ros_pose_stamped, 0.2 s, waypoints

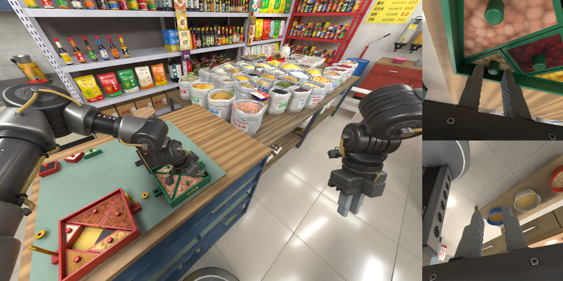R 301 -379 170, -40 -8 -91, 18 -98 0, 24. L 514 52 71, 34 -41 -85, 77 64 0, 24. Base. Camera 135 0 571, 75 0 -66, 0 -100 0
right_pose: {position: {x: 0.3012, y: -0.3785, z: 0.1700}, orientation: {x: 0.974, y: 0.090, z: -0.208, w: 0.019}}
right_gripper: {position: 0.0244}
left_pose: {position: {x: 0.5137, y: 0.0520, z: 0.0706}, orientation: {x: 0.409, y: 0.870, z: -0.117, w: 0.250}}
left_gripper: {position: 0.0242}
base: {forward: 0.0000, left: 0.0000, turn_left: 0.000}

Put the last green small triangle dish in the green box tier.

right_pose: {position: {x: 0.3018, y: -0.3777, z: 0.1700}, orientation: {x: 0.974, y: 0.093, z: -0.206, w: 0.018}}
left_pose: {position: {x: 0.5153, y: 0.0605, z: 0.0892}, orientation: {x: 0.409, y: 0.870, z: -0.117, w: 0.250}}
base: {forward: -0.0002, left: 0.0000, turn_left: 0.000}
